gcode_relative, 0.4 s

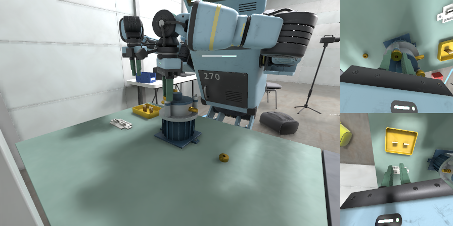R 429 -297 221, -1 0 -100, -30 95 0, 18. L 537 0 177, 1 -1 -100, -53 -85 1, 28. Base. Camera 915 335 311, -71 -61 -36, -65 76 -1

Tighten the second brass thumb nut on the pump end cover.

T2 G91 G1 X-0.4 Y-0.2 Z0.0 A0.3 B-0.2 C-47.7 S22.0
